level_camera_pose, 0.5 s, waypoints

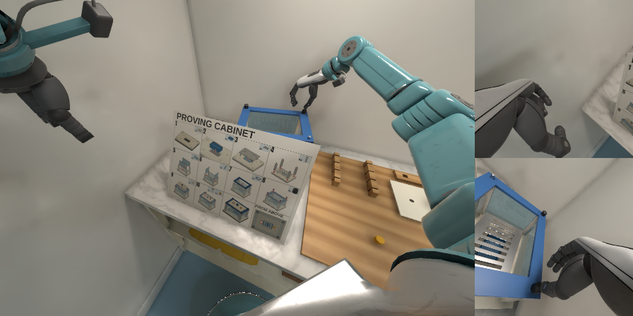R 257 306 606, 5 99 10, -79 -2 62, 29, tips 15 25 124, 24 69 126, 6 69 125. L -269 162 216, 1 100 0, 84 0 -54, 30, tips 16 -16 107, 16 -78 107, 6 -44 74. Base. Head -22 46. Camera 506, 0 72 70, 100 0 0
R564576401505599510421498562029t500500500i500500500m500500500 L433541304501600500584500446030t500500500i500500500m500500500 B500500500 E500500

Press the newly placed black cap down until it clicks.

R564569400504599510421497562033t501498500i500501500 L433541304501600501583500444030m500500499 B499500500
